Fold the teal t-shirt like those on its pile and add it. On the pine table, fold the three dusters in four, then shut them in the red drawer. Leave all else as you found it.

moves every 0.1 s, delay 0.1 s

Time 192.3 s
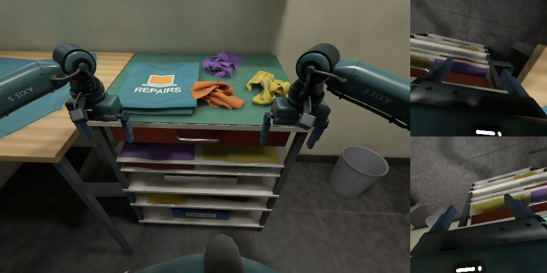C543 R555595344499600501400499508110e607549292 L435597352499600499400499508110e389552294 E504543

hold
E510499
E534496
E568492
E599488
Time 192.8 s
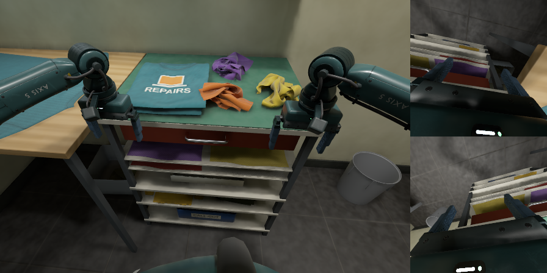C543 R564595339499600501401499516110e612549283 L445597357499600499401499516110e395552303 E509543

E617486
E619486
E603488
E573491
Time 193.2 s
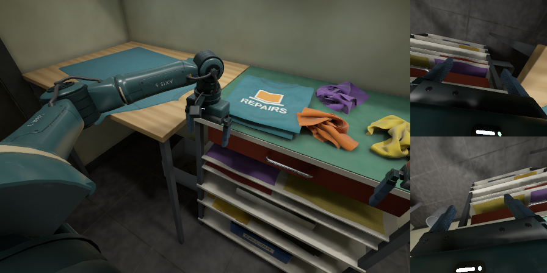C539 R608596296500600501421499561110e623550224 L511598368499600500421499561110e441553344 E537539

hold
hold
hold
hold
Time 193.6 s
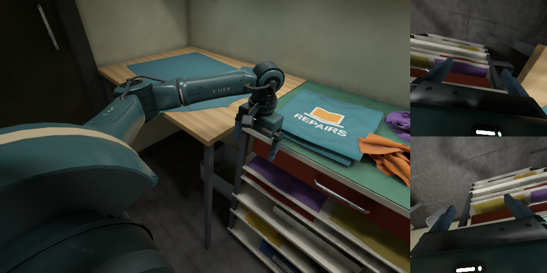C538 R618596274500600501434499575110e619551200 L537599364499600500433499575110e464554353 E548538

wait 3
R500499500 L500499500
R500495500e500495500 L500495500e500495500
R500488500e500488500 L500488500e500488500
R500483500e500482500 L500483500e500482500
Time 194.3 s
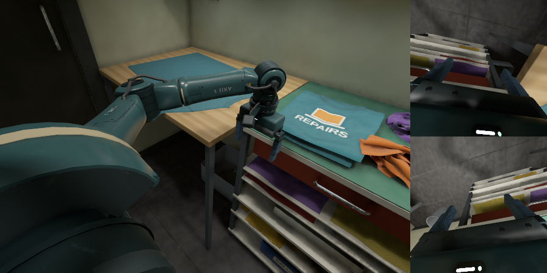C538 R618596274500600501434499575110e619552200 L537599364499600500434499575110e464554353 E548538

R500479500e500479500 L500479500e500479500
R500475500e500478500 L500475500e500478500
R500473500e500477500 L500473500e500477500
R500476500e500477500 L500476500e500477500
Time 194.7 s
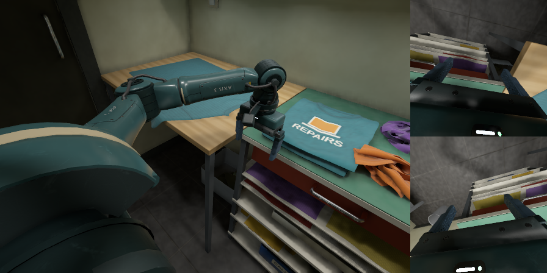C538 R618595274500600501434499575110e619552200 L537598364499600500434499575110e464555353 E548538

R500479500e500478500 L500479500e500478500
R500478500e500478500 L500478500e500478500
R500478500e500478500 L500479500e500479500
R500479500e500479500 L500479500e500479500
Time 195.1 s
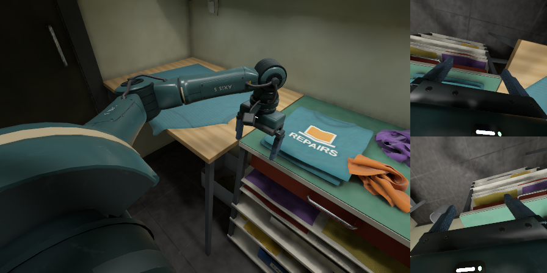C538 R618595274500600501434499575110e619552200 L537597364499600500434499575110e464554353 E548538

R500480500e500479500 L500480500e500479500
R500480500e500479500 L500480500e500479500
R500479500e500479500 L500479500e500479500
R500479500e500480500 L500479500e500480500
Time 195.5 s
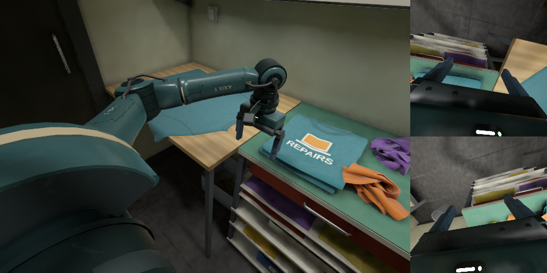C538 R618595274500600501434499575110e619551200 L537597364499600500434499575110e464554353 E548538

R500481500e500481500 L500480500e500481500
R500481500e500481500 L500481500e500481500
R500482500e500481500 L500482500e500481500
R500484500e500482500 L500484500e500482500
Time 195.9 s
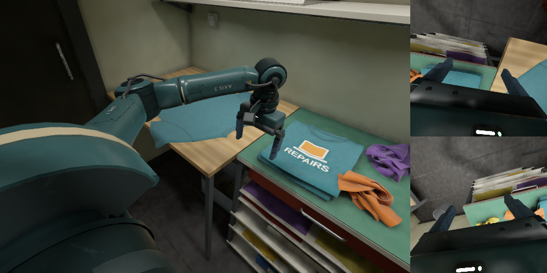C538 R618595274500600501434499575110e619551200 L537597364499600500434499575110e464554353 E548538

R500488500e500484499 L500488500e499484500
R500493500e500490499 L500494500e499490500
L500498500
hold
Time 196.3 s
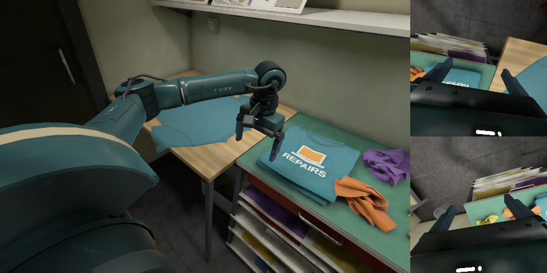C538 R618596274500600501434499575110e619550200 L537599364499600500434499575110e464553353 E548538

hold
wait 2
E491508
E467531
E435561
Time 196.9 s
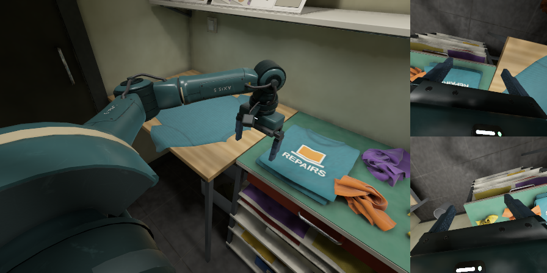C538 R618596275500600501433499575110e619550201 L536598364499600500433499574110e463553353 E548538

E407586
E396596
E406588
E435561
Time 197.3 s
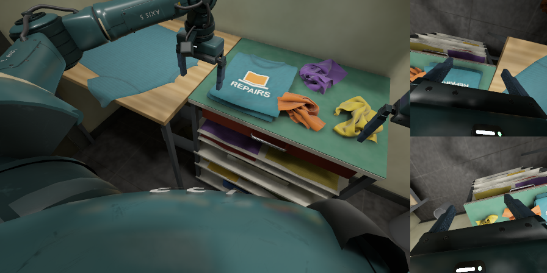C557 R596590316500600501412499548110e622544246 L489593372499600500412499548110e424547337 E528557

hold
hold
hold
hold
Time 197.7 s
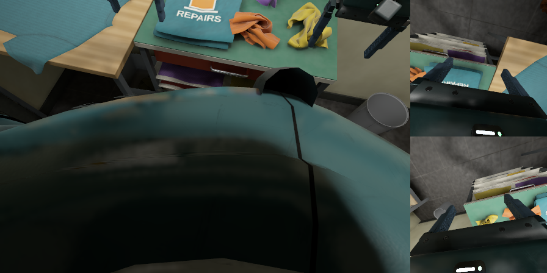C569 R576587338500600501404499527110e617542276 L459590370499600499404499527110e403545322 E515569

hold
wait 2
E492487
E475462
E456434
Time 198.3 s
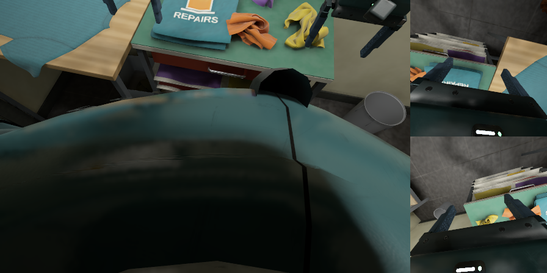C567 R574587339500600501403499525110e616542279 L456590368499600499403499525110e402545319 E514567

E446419
E451426
E468451
hold
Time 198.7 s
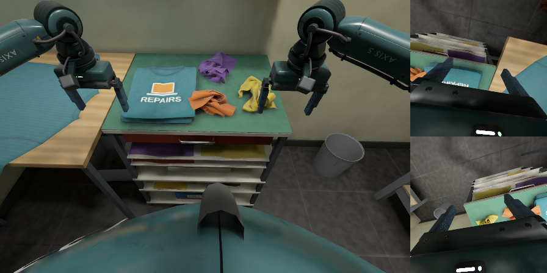C549 R551592347499600501400499504110e605547297 L430595351499600499400499504110e387550291 E502549

hold
hold
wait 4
B500501500
B501503500
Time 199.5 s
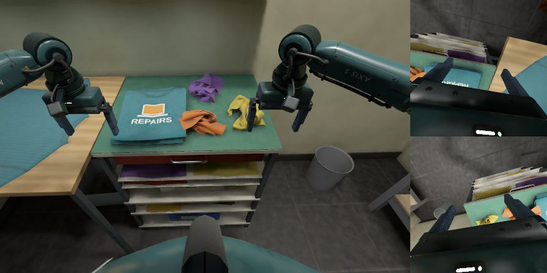C546 R547593348499600500400499501110e602548300 L426596348499600499400499501110e385551287 E500546

B501505500
B501507500
B502509500
B503510500
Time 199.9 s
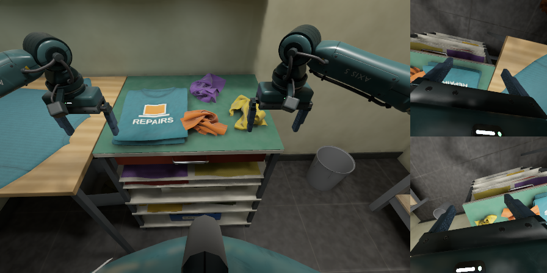C546 R547593348499600500400499501110e602548300 L426596348499600499400499501110e385551287 E500546

B503512500
B503514500
B503516500
B504517500
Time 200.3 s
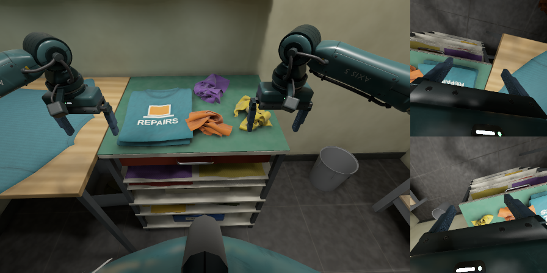C546 R547593348499600500400499501110e602548300 L426596348499600499400499501110e385551287 E500546

B504519500
B505521500
B505523500
B506524499
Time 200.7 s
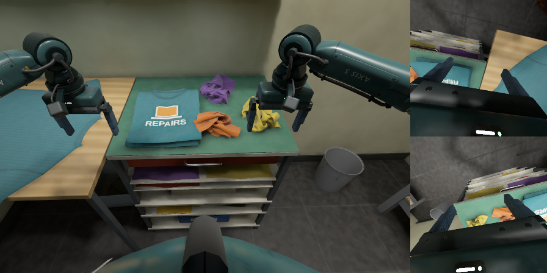C546 R547593348499600500400499501110e602548300 L426596348499600499400499501110e385551287 E500546

B506526499
B506527500
B506528500
B506530500
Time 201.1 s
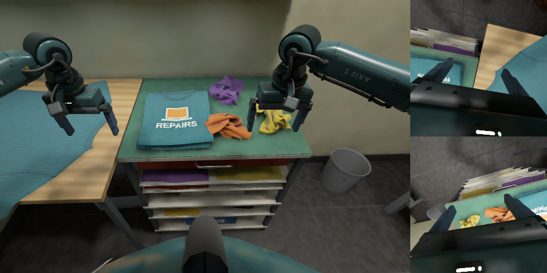C546 R547593348499600500400499501110e602548300 L426596348499600499400499501110e385551287 E500546

B507531500
B507532500
B508533500
B508535500
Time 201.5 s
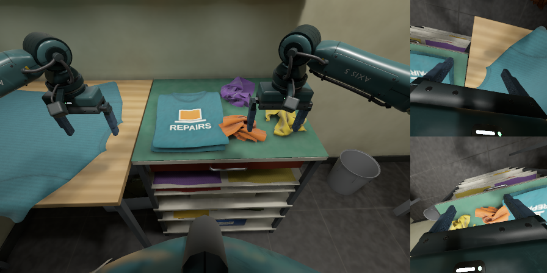C546 R547593348499600500400499501110e602548300 L426596348499600499400499501110e385551287 E500546

B508535500
B508536499
B508537499
B508538500
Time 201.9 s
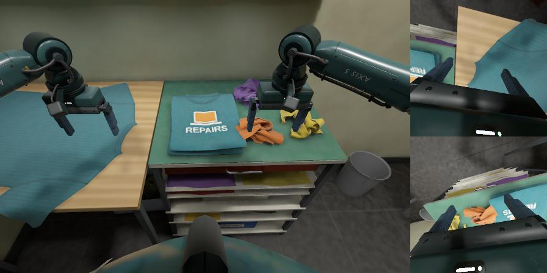C546 R547593348499600501400499501110e602548300 L426596348499600499400499501110e385551287 E500546

B508538500
B509538500
B509539500
B509539500
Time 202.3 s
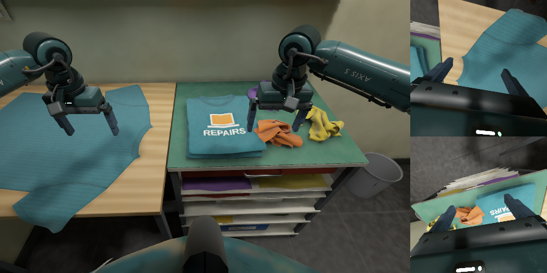C546 R547593348499600501400499501110e602548300 L426596348499600499400499501110e385551287 E500546

B509540500
B509540500
B509540499
B509540499
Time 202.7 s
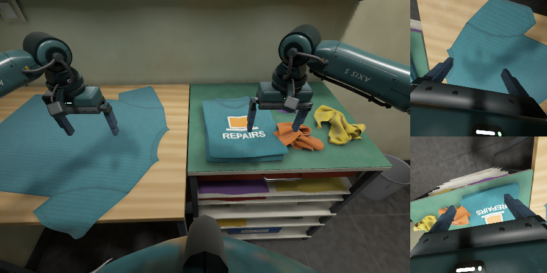C546 R547593348499600500400499501110e602548300 L426596348499600499400499501110e385551287 E500546

B509540500
B508539500
B508539500
B509539500
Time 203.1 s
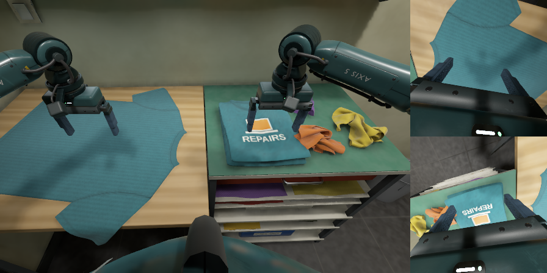C546 R547593348499600500400499501110e603548300 L426596348499600499400499501110e385551287 E500546

B509539500
B509538500
B508537499
B508536499
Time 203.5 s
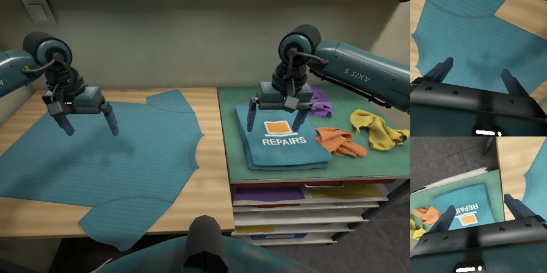C546 R547593348499600500400499501110e603548300 L426596348499600499400499501110e385551287 E500546

B508535500
B508535500
B507534500
B507533500
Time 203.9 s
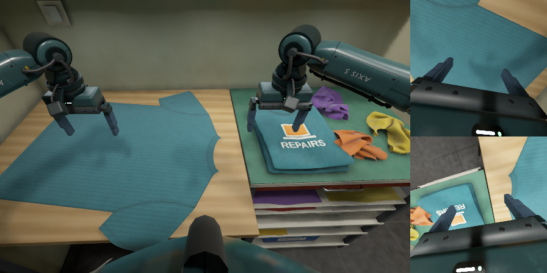C546 R547593348499600500400499501110e603548300 L426596348499600499400499501110e385551287 E500546

B507531500
B507530500
B507528500
B506527500
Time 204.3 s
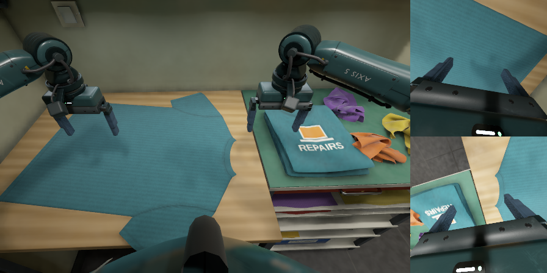C546 R547593348499600500400499501110e603548300 L426596348499600499400499501110e385551287 E500546

B506526500
B505525499
B505523499
B505522500
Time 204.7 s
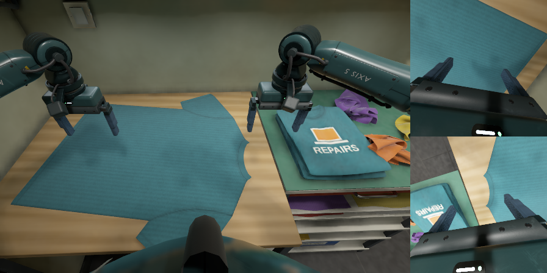C546 R547593348499600500400499501110e603548300 L426596348499600499400499501110e385551287 E500546

B505520500
B504518500
B503516500
B503515500
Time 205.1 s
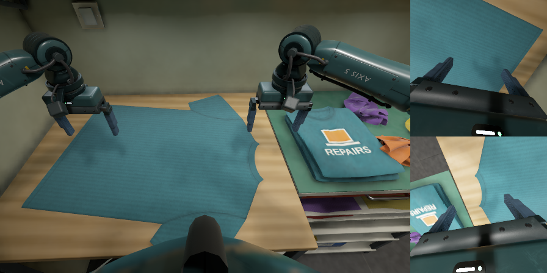C546 R547593348499600500400499501110e603548300 L426596348499600499400499501110e385551287 E500546

B503513500
B503511500
B502509500
B501507500
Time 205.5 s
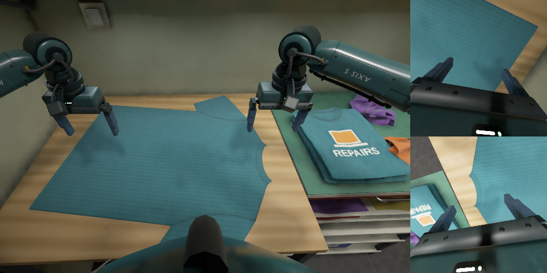C546 R547593348499600500400499501110e603548300 L426596348499600499400499501110e385551287 E500546

B501506500
B501504500
hold
hold
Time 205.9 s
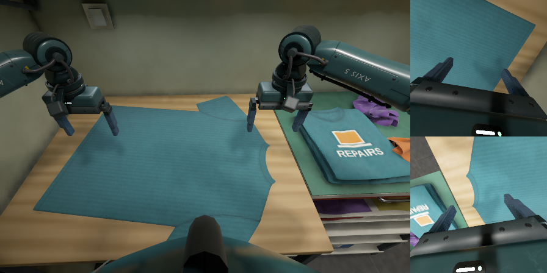C546 R547593348499600500400499501110e603548300 L426596348499600499400499501110e385551287 E500546

hold
hold
hold
B494498500
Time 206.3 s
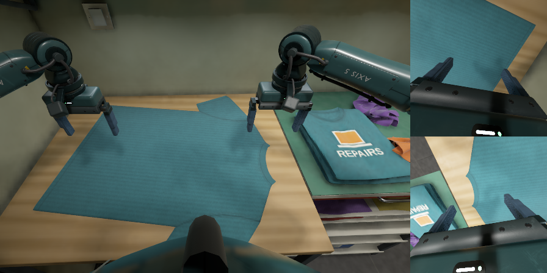C546 R547593348499600500400499501110e603548300 L426596348499600499400499501110e385551287 E500546

B482492501
B468486502
B459483502
B456482502
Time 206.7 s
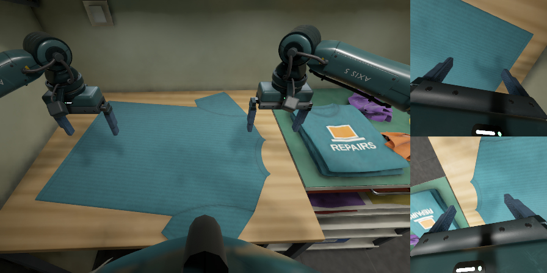C546 R547593348499600500400499501110e602548302 L426596348499600499400499501110e384551289 E500546

B462484501
B474489501
hold
hold
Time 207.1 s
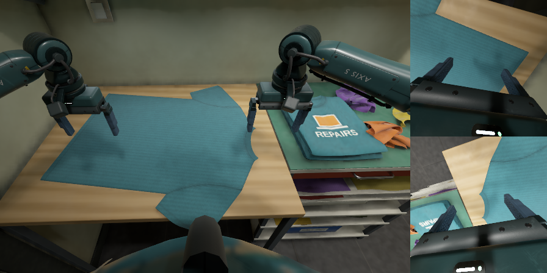C546 R547593349499600501400499501110e602548301 L426595348499600500400499501110e384551288 E500546

hold
hold
hold
hold
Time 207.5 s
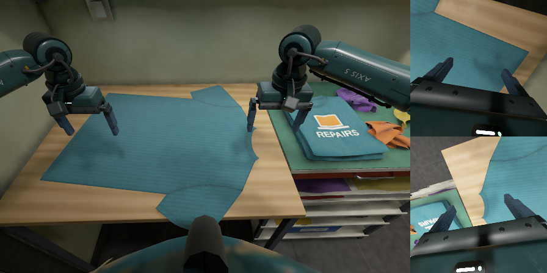C546 R547593348499600501400499501110e602548300 L426596348499600499400499501110e385551287 E500546

hold
R498501499500503500500 L498500500500498500500
R496501498500506500496 L496500500500495500496
R492502496500510500500 L493502500500490500500
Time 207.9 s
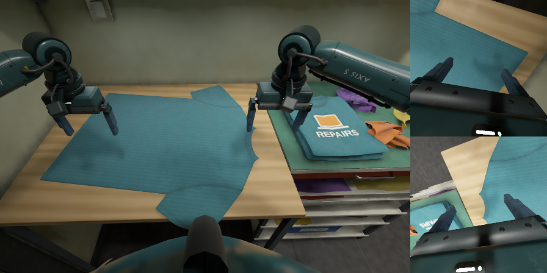C546 R546593348499600500400499504110e602548300 L425596348499600499400499498110e385551287 E500546

R489504494500515500494 L490503500500485500495
R488504493500517500500 L489503500500484500500
R489504493500517500497 L489503500500484500497
R489505494500518500500 L489503500500484500500
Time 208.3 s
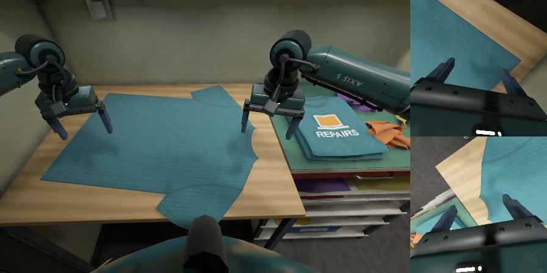C546 R542595346499600501404499527101e601549301 L421597348500600499403499477100e383551285 E500546

R488505494500518500497 L489504500500484500497
R488505493500517500500 L489504499500484500500
R489505493500517500497 L490504499500484500500
R489505493500517500500 L490504500500484500500
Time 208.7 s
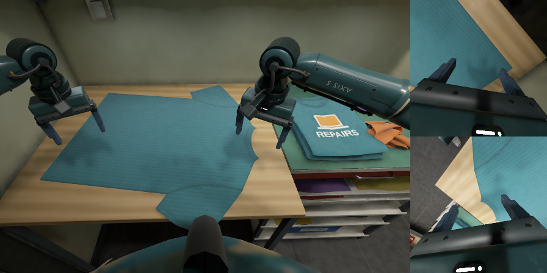C546 R537597343500600501414499552095e598551302 L416599348500600499412499453097e382551283 E500546

R488505494500517500497 L490504500500484500495
R488506494500517500500 L490505500501484500500
R489506493500517500500 L490505500501484500497
R489506493500517500500 L490505499500484500500
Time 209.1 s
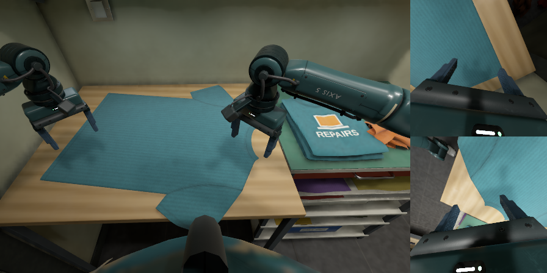C546 R531599340500600500431499573092e596553303 L412601348500600500426500433089e380552281 E500546

R489506493500517500495 L490505499500484500497
R489506493500517500500 L490505500500484500500
R489506493500518500497 L490505500500484500497
R490506494500518499500 L491506499500484500500
